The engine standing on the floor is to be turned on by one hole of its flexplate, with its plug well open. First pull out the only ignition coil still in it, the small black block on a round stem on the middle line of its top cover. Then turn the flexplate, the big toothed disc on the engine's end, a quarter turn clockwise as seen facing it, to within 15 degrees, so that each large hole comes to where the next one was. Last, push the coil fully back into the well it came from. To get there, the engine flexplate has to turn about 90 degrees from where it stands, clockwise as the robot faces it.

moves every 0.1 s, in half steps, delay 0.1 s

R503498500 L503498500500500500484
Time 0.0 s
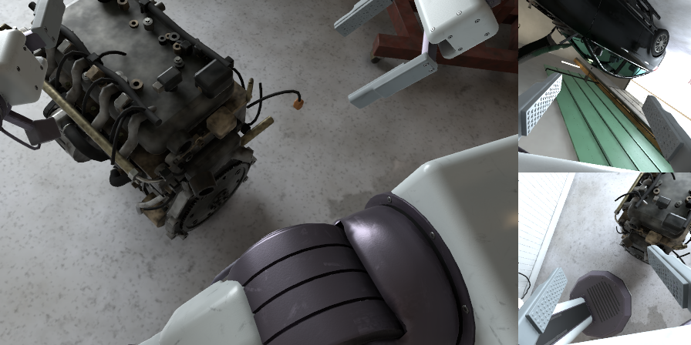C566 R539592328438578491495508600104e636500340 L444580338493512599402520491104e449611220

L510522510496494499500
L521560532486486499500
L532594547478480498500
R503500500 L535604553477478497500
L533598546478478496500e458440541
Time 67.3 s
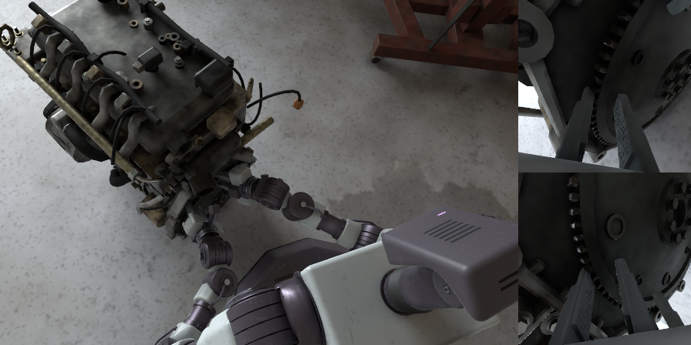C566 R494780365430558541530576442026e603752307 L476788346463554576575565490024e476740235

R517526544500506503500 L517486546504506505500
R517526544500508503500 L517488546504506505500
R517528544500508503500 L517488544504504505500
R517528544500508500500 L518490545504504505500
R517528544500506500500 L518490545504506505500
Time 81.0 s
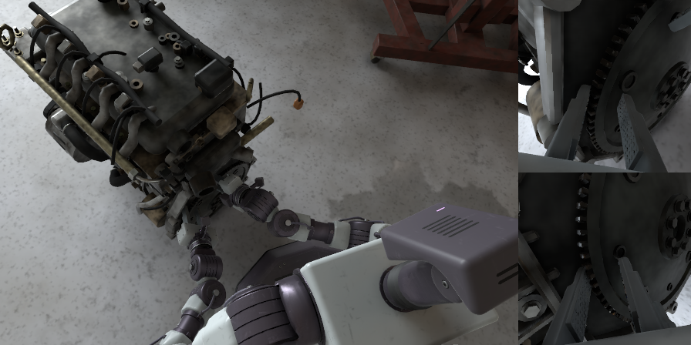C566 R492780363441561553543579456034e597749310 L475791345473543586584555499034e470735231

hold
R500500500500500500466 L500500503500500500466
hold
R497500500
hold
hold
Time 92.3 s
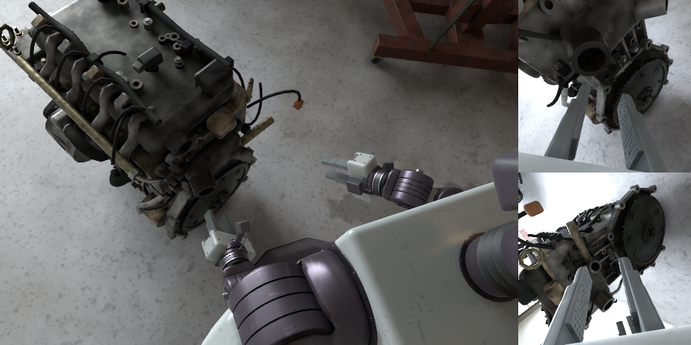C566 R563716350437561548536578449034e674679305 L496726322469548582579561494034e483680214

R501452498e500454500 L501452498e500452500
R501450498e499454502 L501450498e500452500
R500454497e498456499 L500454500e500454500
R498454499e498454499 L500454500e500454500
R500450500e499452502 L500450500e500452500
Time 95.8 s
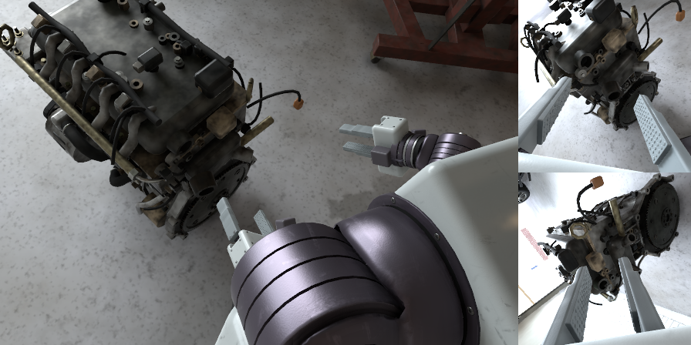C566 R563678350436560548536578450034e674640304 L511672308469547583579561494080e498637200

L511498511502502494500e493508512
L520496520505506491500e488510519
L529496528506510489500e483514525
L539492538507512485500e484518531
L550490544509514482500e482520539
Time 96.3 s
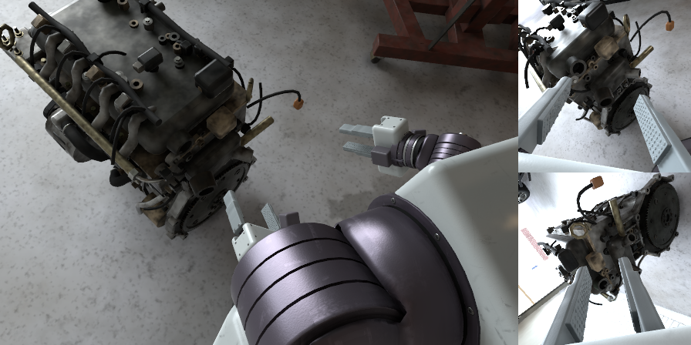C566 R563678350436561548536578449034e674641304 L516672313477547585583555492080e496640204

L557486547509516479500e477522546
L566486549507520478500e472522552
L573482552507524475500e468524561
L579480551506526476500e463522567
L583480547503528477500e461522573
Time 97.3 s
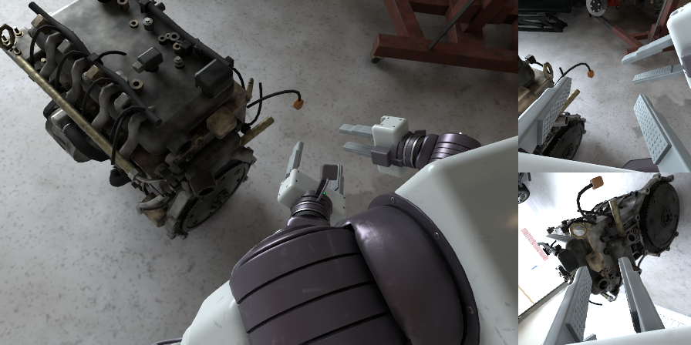C566 R563678350436561548536578449034e674641304 L552665333529543585587526457080e481649237

L560504501484534498500e441482606
L545514494482532504500e442474607
L529520489483530512500e442464607
L510526487483528522500e441454609
L494528488485526529500e445446607
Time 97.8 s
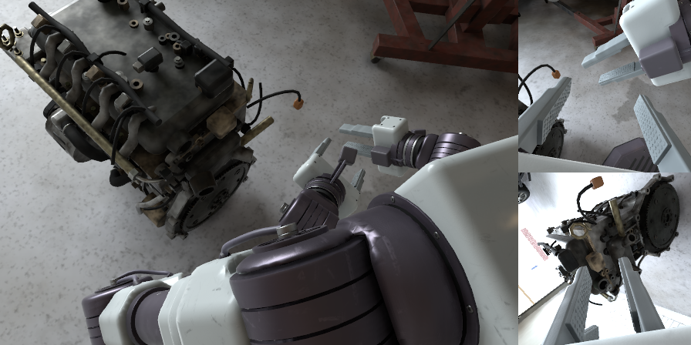C566 R563678350436561548536578449034e674640304 L561668332546556569572523434080e468643262

L477530490489526537500e449438608
L469528494494528544500e455432607
L469524501502534550500e462426610
L475518506509538550500e474424612
L486516512514546547500e488418617
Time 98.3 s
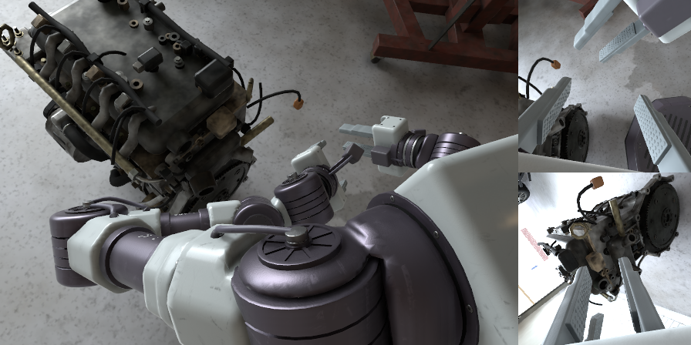C566 R563678350437561548536578449034e674640304 L555674333538572558542542420080e459628285

L493518515516552545500e499414621
L495526516514556544500e511408623
L486532517510558546500e522402621
L470536519506556548500e530396615
L442538526502552552500e537390605
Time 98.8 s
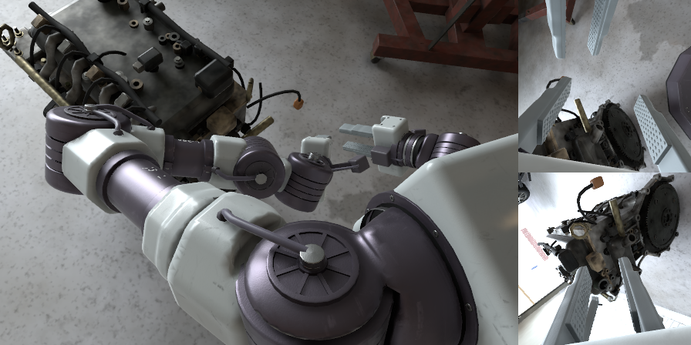C566 R563678350436561548536578449034e674640304 L552680338534579550487557419080e462608311

L416532533499544557500e542388596
L390520544498536562500e546386584
L371502555499526563500e547388570
L357484564501518564500e549390558
L352462570501510564500e550396549
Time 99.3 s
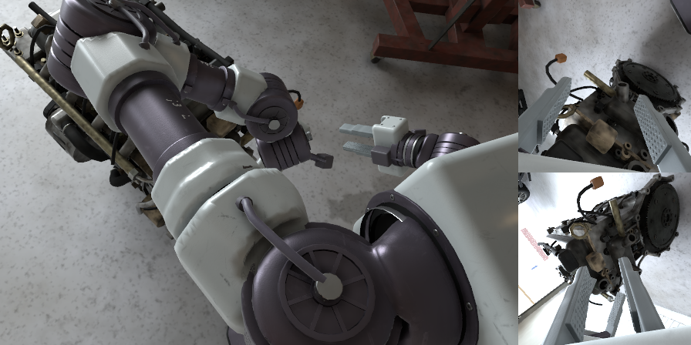C566 R563678350436560548536578449034e674640304 L527683349506589545442539429080e470583328

L352444570504506564500e552404541
L360428566505500559500e549412531
L371418562507498553500e544422524
L386412556509494547500e542430518
L402414548510494543500e540438514
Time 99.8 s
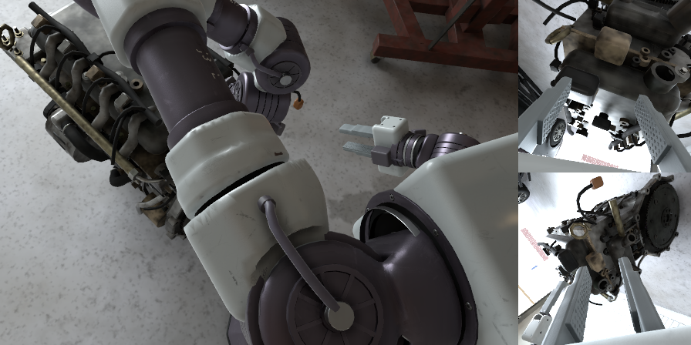C566 R563678350436560548536578449034e674640304 L495666365467581549429513431080e480562334

L419418539509494537500
L437430529507494531500
L451442520506494522500
L467458513505494516500
L482476506
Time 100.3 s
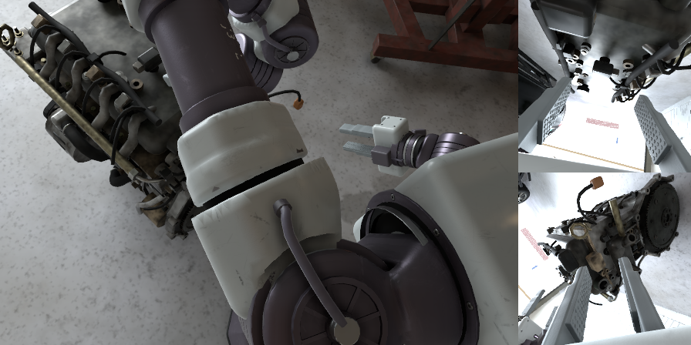C566 R563678350436561548536578449034e674640304 L480651372448568551431501428080e485553335

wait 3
L500498497
hold
L499498494
hold
hold
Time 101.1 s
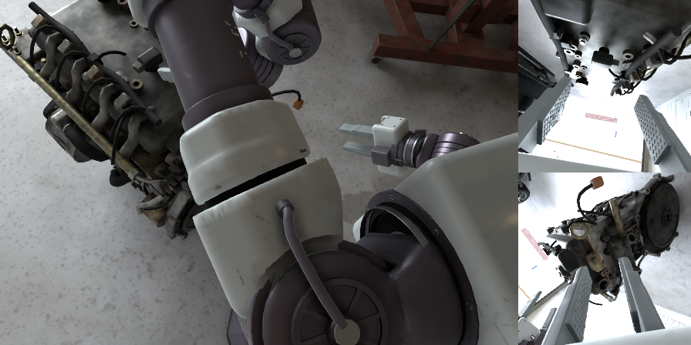C566 R563678350436560548536578449034e674640304 L479649372446567551431500427080e486552335

hold
L474514520
L450528545
L429538562502500501500e419552467
L428540563e412566457
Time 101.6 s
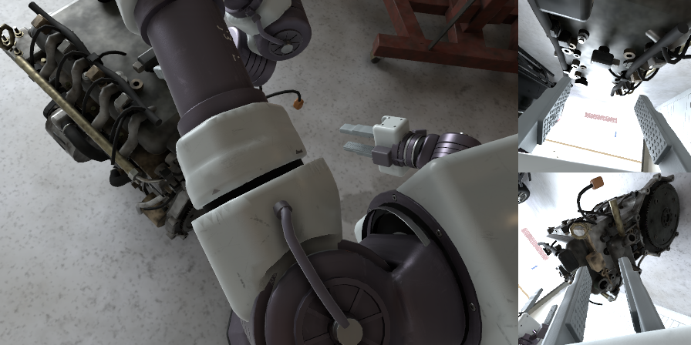C566 R563678350436560548536578449034e674640304 L473653378446567550432500427080e478557333

L429540562e413582452
L433536557e427578454
L453520537e456548468
hold
hold
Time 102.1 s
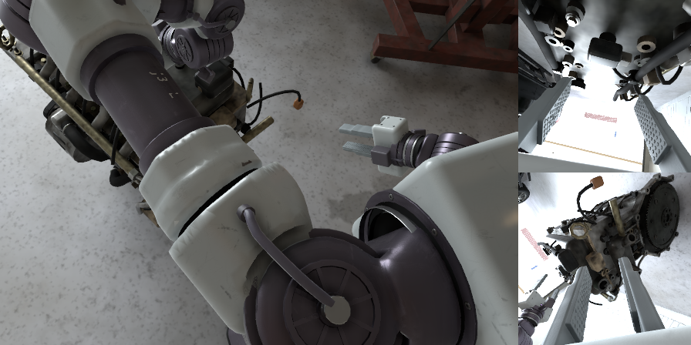C566 R563678350437561548536578449034e674641303 L459661390446567550432499427080e464570325

hold
hold
hold
hold
L501502498
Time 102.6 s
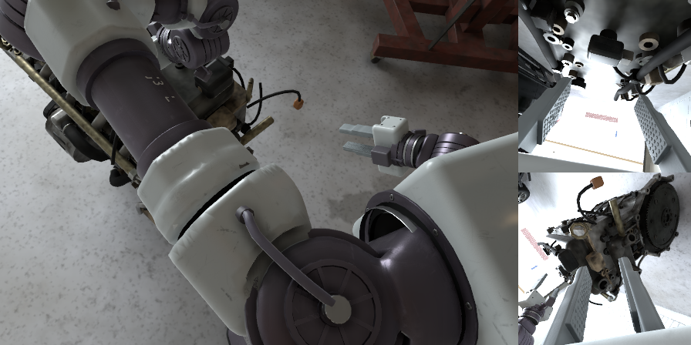C566 R563678350436561548536578449034e674641303 L459661390446567551431500427080e464570324

hold
hold
hold
L492526507e492534494
L483556515e495556494
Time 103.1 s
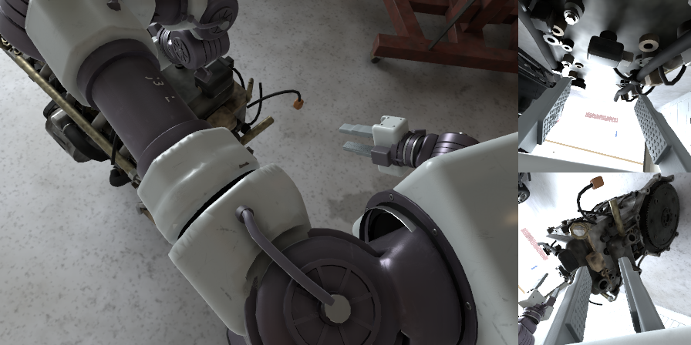C566 R563678350436560548536578449034e674640303 L459662391446567551431500428080e464572324

L475576519e496570492
L477572520e501564493
L483556515e501552493
L486544512
L489534511
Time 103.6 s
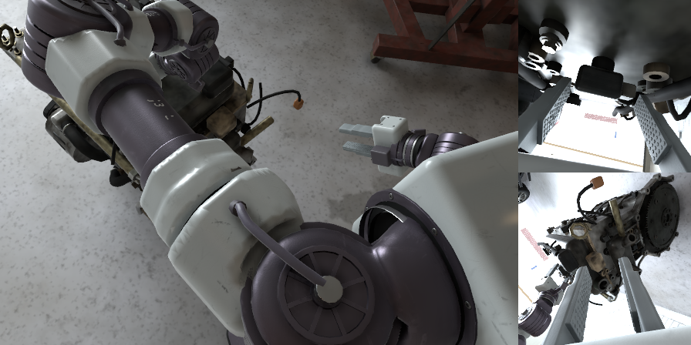C566 R563678350436561548536578449034e674641303 L454678395446567551431500427080e464586323

L490532510
L494520505
L497508500
hold
hold
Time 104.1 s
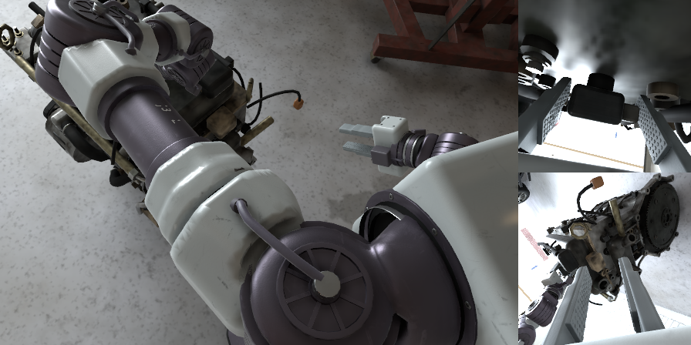C566 R563678350436561548536578449034e674641303 L453682397446567551431500427080e465589323

hold
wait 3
L498496499500500500460
L498496499500500500460
L501498498500500500460
L501498498500500500460
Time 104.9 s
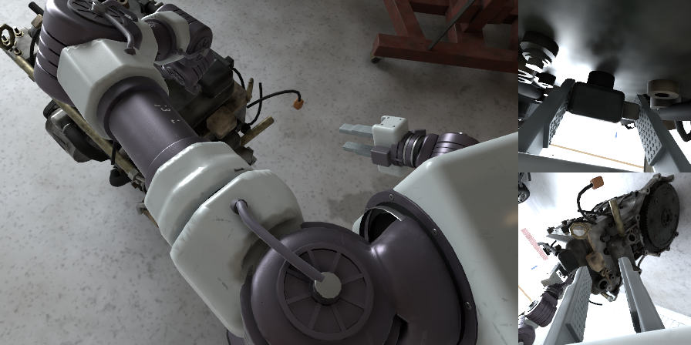C566 R563678350436561548536578449034e674641303 L452682397446567551431500428067e465588323

L501498498500500500490
L501498498500500500490
L501498498500500500490
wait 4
L501476498
L505456494
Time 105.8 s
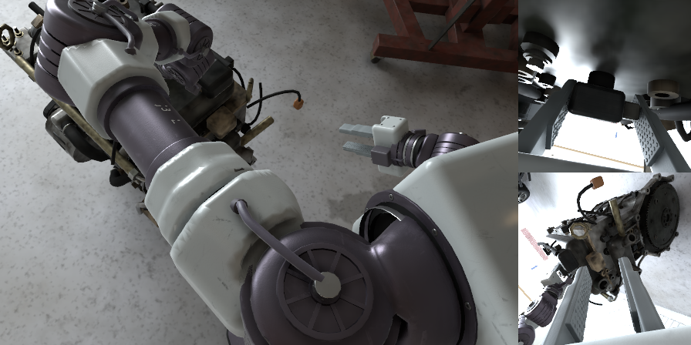C566 R563678350436561548536578449034e674641303 L453682397446567551431500428066e465588323

L517452478
L536466457
L549482444
L553492442502500501500e503506502
L541510454
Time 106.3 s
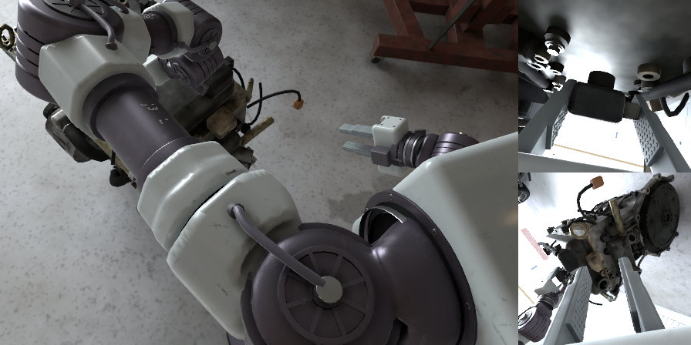C566 R563678350436560548536578449034e674640303 L459674389446567551431500428066e462585321

L529522469
L512528484
L505526494
L502518497
hold
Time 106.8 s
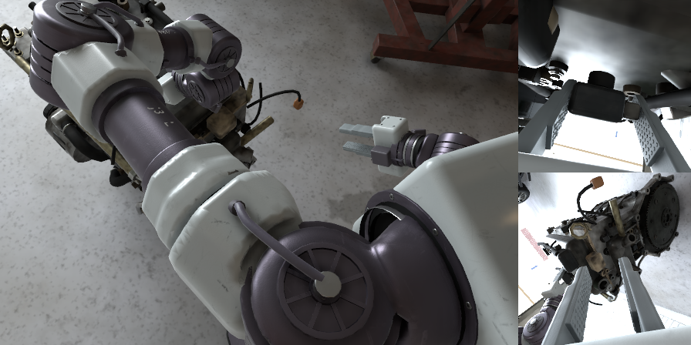C566 R563678350436561548536578449034e674640303 L464680384446567551431500428066e464589322

hold
hold
L500502497
L500506497
L500510497
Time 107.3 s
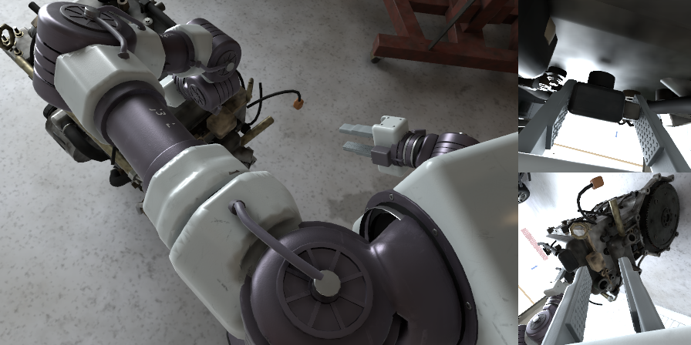C566 R563678350436561548536578449034e674640303 L464681384446567551431500428066e464590322

L501510498
L501510498
L498514496
L498520496
L498524496
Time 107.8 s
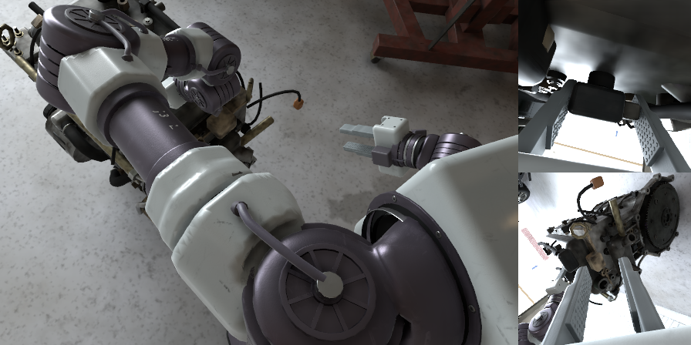C566 R563678350436560548536578450034e674640304 L464682384446566552431501428066e465590322

hold
hold
hold
L499516494
L499510494
L499506494
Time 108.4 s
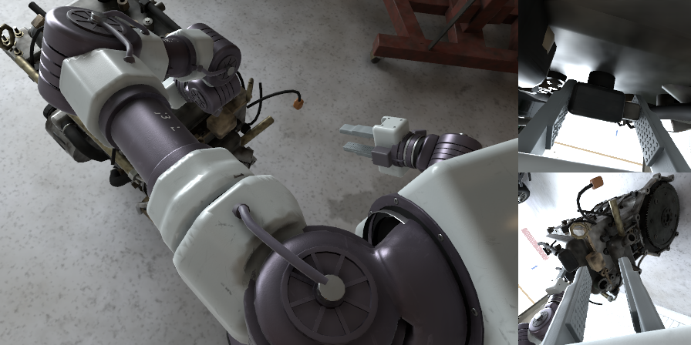C566 R563678350436560548536578449034e674641304 L464682385446566552431500428066e465591322

L499500494
L499496494
L499494494
hold
hold
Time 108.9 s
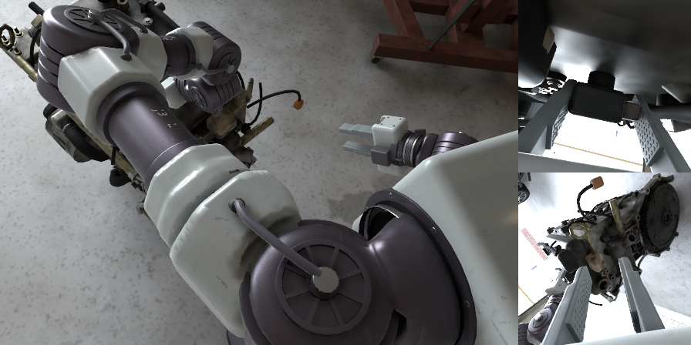C566 R563678350437561548536578449034e674641303 L464682385446566552431500428066e465591322

L498496496
L498498496
L498500496
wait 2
L498500496498500499522
hold
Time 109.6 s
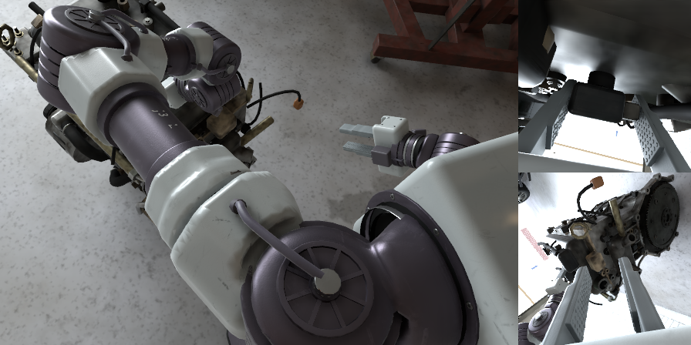C566 R563678350436560548536578449034e674640303 L464682385446566552431500428066e465591322

hold
hold
hold
hold
hold
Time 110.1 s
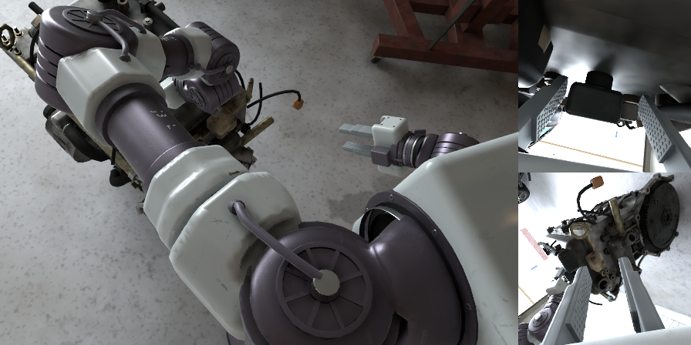C566 R563678350436561548536578449034e674640303 L464682384446567551431500428088e464590322

hold
L505480494
L511460489
L515446487
L517446485
L524438478e509468517
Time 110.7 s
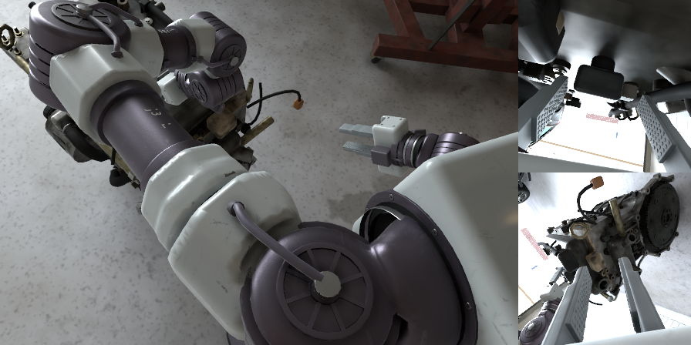C566 R563678350436560548536578449034e674640303 L467674382446567552431500428088e463587322

L535430471e526446535
L547422466500500500500e560404557
L552418462e588374569
L552416459e608360563
L546422457e604380545
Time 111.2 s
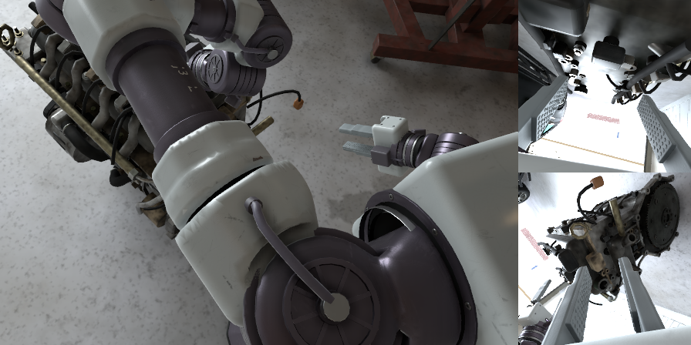C566 R563678350436561548536578449034e674641303 L477656375447567553430501428088e477565333

L529446469e570422524
L511476483
R498500499
hold
hold
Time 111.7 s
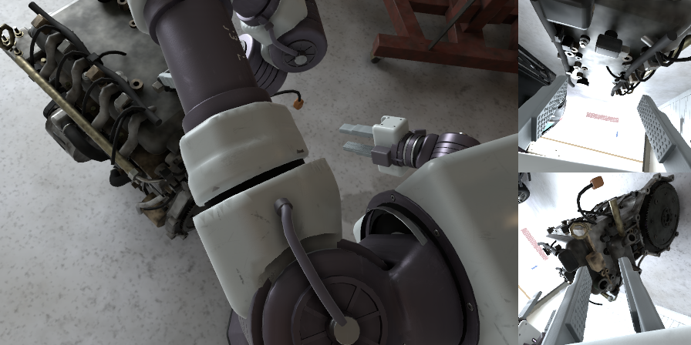C566 R563678350436561548536578449034e674640304 L481650371446567552431500428088e486555336

hold
hold
hold
hold
hold
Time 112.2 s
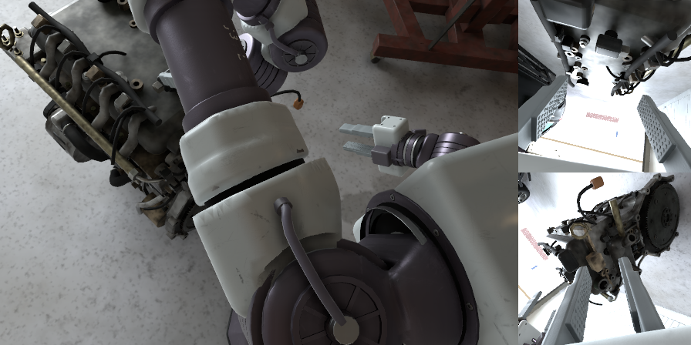C566 R563678350436561548536578449034e674640304 L481650371446567552431500428088e486555336

hold
hold
hold
hold
hold
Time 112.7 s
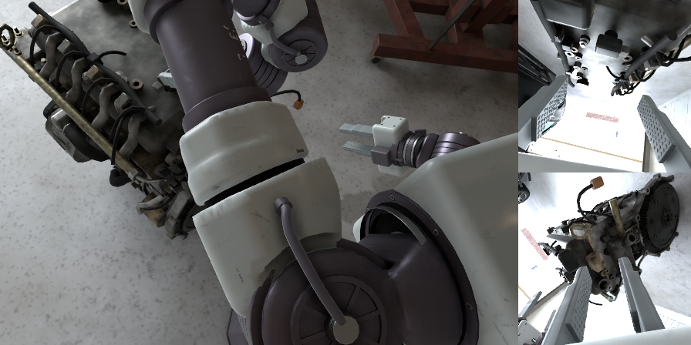C566 R563678350436561548536578449034e674640304 L481650371446567552431500428088e486555336

done
